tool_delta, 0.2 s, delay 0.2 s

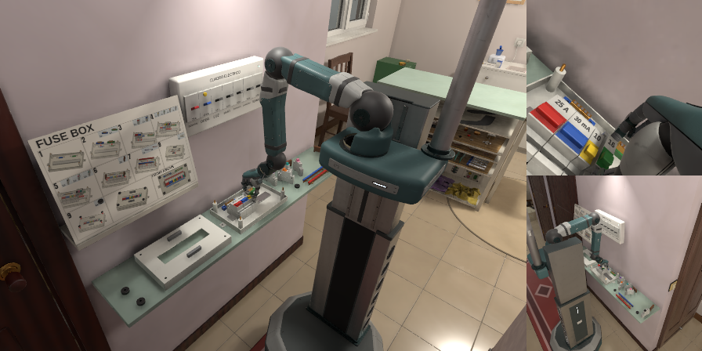R -33 857 1146, -2 100 1, -74 -2 67, 24, tips 15 20 124, 15 73 125, 6 45 63. Base. Camera 936, 1 56 83, 100 -3 0

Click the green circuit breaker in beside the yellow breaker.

R501499513500500500485t502524494i503476494m500500500 B500500500
